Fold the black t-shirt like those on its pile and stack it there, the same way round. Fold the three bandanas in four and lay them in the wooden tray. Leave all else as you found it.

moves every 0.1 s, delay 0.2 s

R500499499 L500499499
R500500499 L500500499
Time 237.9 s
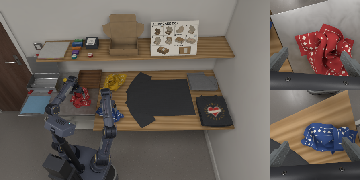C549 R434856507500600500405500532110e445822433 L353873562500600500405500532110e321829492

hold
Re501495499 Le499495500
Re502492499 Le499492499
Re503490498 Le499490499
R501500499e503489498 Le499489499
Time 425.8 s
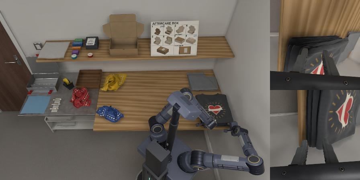C549 R691877471505575566484436575030e672804361 L639877492504575566483435575030e585783485

R503494477496491489504e497492496 L471493486496490489500
R504494477496491489500 L470493486496490489500
R503493476496490488505 L469494486496490489500
R503493476496490488500 L470494486496490489500
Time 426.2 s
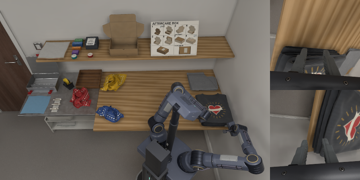C549 R684874464500585552470450581030e668799361 L628874499500585552470450581033e570777494

R503493476496490489500 L471494486496491489503
R503494476496490489500 L470493486496491489500
R503493476496490488500 L469493485496490489500
R503493477496491488500e492492499 L470494486496490489500
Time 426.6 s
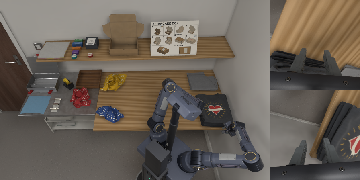C549 R677872458497593536456466583035e665793363 L616872507497593537456466583036e555773500

R504493476496491489504 L470494486496490488503
R504494476495491489500 L471494486496491488500
R503494477496490489500 L471493486496491489500
R503495480496491490500 L474494488497491491500
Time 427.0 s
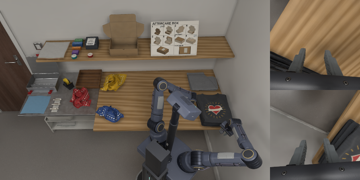C549 R669869451498598519443483581035e662789365 L605869515497598519443483580039e539771501

R503495482497493491500 L478495489497493492500
R502496487498495494500 L485497492498495494500
R502497491499497496500 L490498494498497496500
R502499495499498498500 L495499497
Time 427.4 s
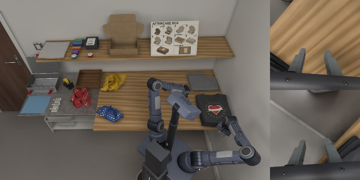C549 R663867445499600504433497574039e659785369 L594867521499600504433497574039e529770500

L498499499500499500500
hold
hold
hold
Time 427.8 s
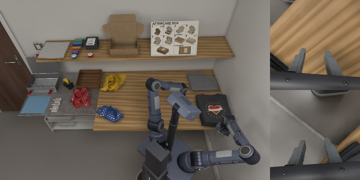C549 R661866444500600500430500572039e659784369 L592867523500600500431500572039e527770500

B499502506
B497506516
B494511528
B492515539
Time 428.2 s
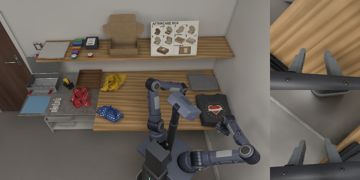C549 R661867445500600500430500571039e659784370 L590866524500600500430500571039e526770499

B490519549
B488522557
R499499499 B486525565
B485527572
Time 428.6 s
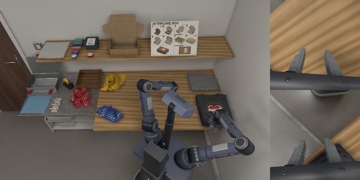C549 R648867460500600500421500562039e656784383 L569866529500600500422500562039e511770498

B484528577
B483529579
B482530581
B482530579
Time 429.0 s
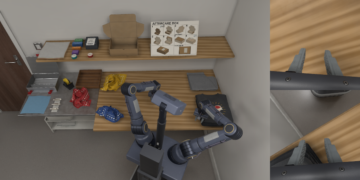C549 R623866482500600500410500544039e648784408 L531867533500600500410500544039e482770490

B483528576
B485527572
B486525567
B488522558
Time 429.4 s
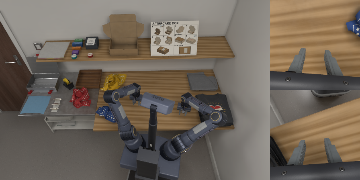C549 R591866499500600500402500522039e632784432 L490867526500600500402500522039e452770473

B490519550
B492515540
B494511529
B496507518
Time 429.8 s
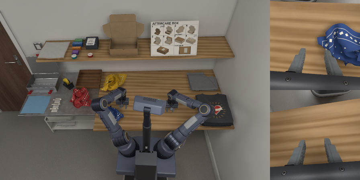C549 R566866506500600500400500505039e617784449 L462867517500600500400500506039e432770457

L501499499 B499504507
B501507501
B504517499
B506529499
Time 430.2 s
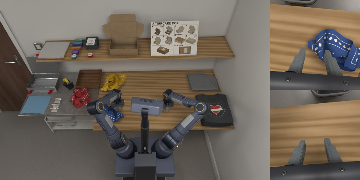C549 R559866507500600500400500501039e611784454 L454866513500600500400500501039e426770451

B508540499
B509548500
B511555500
B512560500
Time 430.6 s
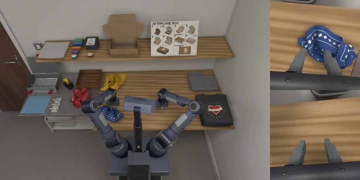C549 R546866510500600500400500501039e600784456 L441866516500600500400500501039e415770453

B513564499
B513565500
B513565500
B512563500
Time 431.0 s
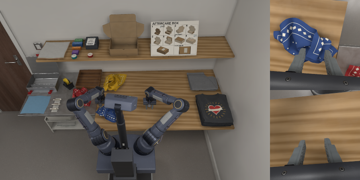C549 R520866516500600500400500501039e575784461 L415866522500600500400500501039e390770459

B511558500
B510551500
B509542500
B507533500
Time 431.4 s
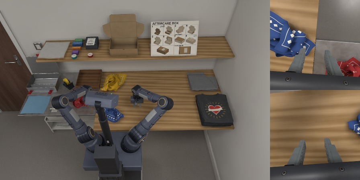C549 R494866521500600500400500501039e548784467 L388867527500600500400500501039e363770464

B504522500
B502511500
hold
hold
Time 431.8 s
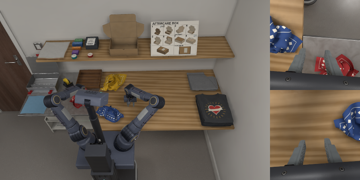C549 R481866524500600500400500501039e533784470 L376867530500600500400500501039e348770467

hold
hold
hold
hold
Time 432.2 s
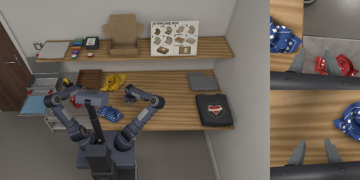C549 R481866524500600500400500501039e533784470 L376866530500600500400500501039e348770467

hold
E510506
E529517
E546527
E545526
